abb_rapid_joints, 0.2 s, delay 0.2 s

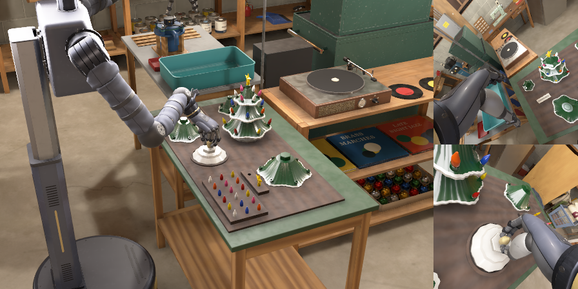R joints 28 14 -59 88 -6 -94 93, 511 -98 873, 1 0 -100, 77 -64 1, 13, tips 10 32 123, 24 58 125, 6 61 125, -10 43 56, -22 42 51. L joints 83 54 -52 115 68 -100 51, 521 241 1308, 0 0 -100, -100 0 0, 96, tips 15 12 123, 21 -106 124, 4 -106 125, -13 -107 122, -28 -104 102. Torso joints 854. Base. Camera -143 -1928 2037, 30 80 -52, 94 -35 -1
T_ROB_R: MoveAbsJ [28.5,14.3,-58.6,88.1,-5.9,-94.4,92.8], vmax, fine, tool0;
T_ROB_R: g_MoveTo 13.1;
T_ROB_R: Set_thumb [10.1,31.6,123.5];
T_ROB_R: Set_index [23.6,58.5,125.0];
T_ROB_R: Set_middle [6.1,60.9,125.3];
T_ROB_R: Set_ring [-10.1,43.2,55.9];
T_ROB_R: Set_little [-22.0,42.2,50.6];
T_ROB_L: MoveAbsJ [82.7,53.7,-51.8,115.0,67.7,-100.1,50.8], vmax, fine, tool0;
T_ROB_L: g_MoveTo 96.0;
T_ROB_L: Set_thumb [15.1,12.0,123.1];
T_ROB_L: Set_index [21.1,-105.7,124.2];
T_ROB_L: Set_middle [4.0,-106.2,125.3];
T_ROB_L: Set_ring [-12.5,-106.9,121.5];
T_ROB_L: Set_little [-28.1,-104.4,102.2];
Set_torso [854.2];
Set_base [0.0,0.0,0.0];

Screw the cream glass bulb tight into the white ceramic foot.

T_ROB_R: MoveAbsJ [28.1,10.2,-55.7,84.1,-7.9,-99.8,98.9], vmax, fine, tool0;
T_ROB_R: g_MoveTo 0.5;
T_ROB_R: Set_thumb [19.1,46.6,119.6];
T_ROB_R: Set_index [21.8,50.9,122.3];
T_ROB_R: Set_middle [5.4,52.0,121.1];
T_ROB_R: Set_ring [-10.5,42.8,55.8];
T_ROB_R: Set_little [-21.3,41.3,51.1];
T_ROB_L: MoveAbsJ [82.8,53.7,-51.8,115.1,67.7,-100.2,50.8], vmax, fine, tool0;
